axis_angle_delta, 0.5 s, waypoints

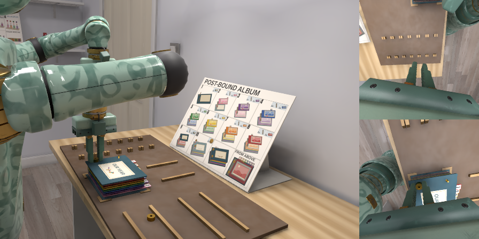R 356 60 68, 0 0 -100, 100 3 0, 16. L 436 262 209, 1 0 -100, -95 30 -1, 13. Camera 111 -741 401, 53 81 -25, 84 -54 5

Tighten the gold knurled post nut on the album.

right position: 0.0 0.0 -0.1; rotation: 0.01 0.00 -1.00 60.1; gripper: 1.0
left position: 0.0 0.0 0.0
